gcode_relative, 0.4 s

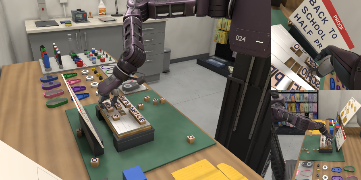R 523 -272 87, -4 -18 -98, 97 -23 0, 12, tips 12 22 104, 13 57 105, 5 37 53, -8 36 47, -18 35 43. Base. Camera 867 297 491, -57 -68 -46, -77 64 0

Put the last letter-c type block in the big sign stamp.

G91 G1 X0.5 Y-0.4 Z8.1 A0.0 B0.0 C0.0 S16.1
M100 (thumb) 0.0 -1.4 0.3
